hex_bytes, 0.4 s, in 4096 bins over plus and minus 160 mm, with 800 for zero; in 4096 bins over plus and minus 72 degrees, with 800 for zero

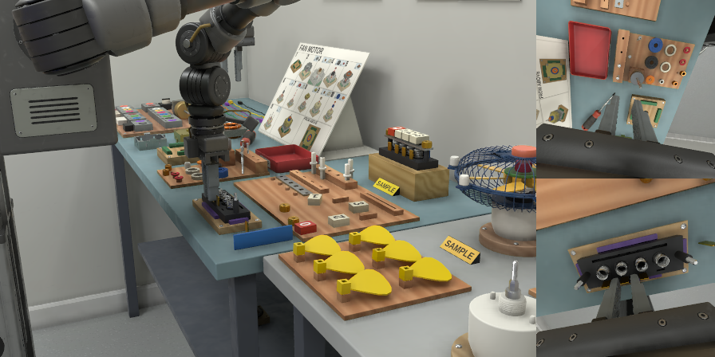R -123 375 1193, 0 100 0, 37 0 -93, 17. L -95 200 1569, 0 100 0, -95 0 -30, 21. Base. Camera 1274, -1 28 96, 100 3 0

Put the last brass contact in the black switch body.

7FF7FC7CC800800800D8B800800800800800800CFD800800800
